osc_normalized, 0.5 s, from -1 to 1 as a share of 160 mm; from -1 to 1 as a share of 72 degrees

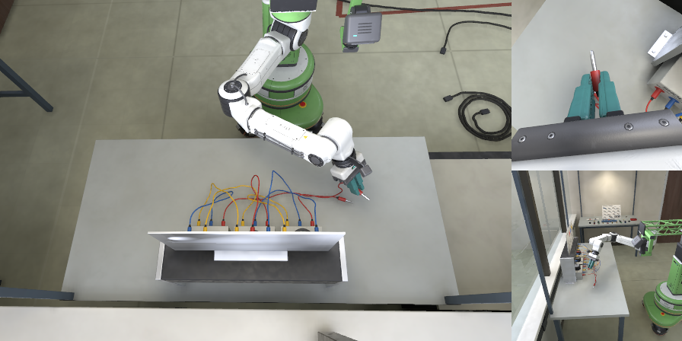R 908 189 219, 40 41 -82, 72 -70 0, 12. Base. Camera 1250 -87 1181, -39 -4 -92, 0 100 -4

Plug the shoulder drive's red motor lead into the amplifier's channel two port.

[0.183, -0.699, 0.219, -0.005, -0.001, -0.400, 1.00, 0.000, 0.000, 0.000]
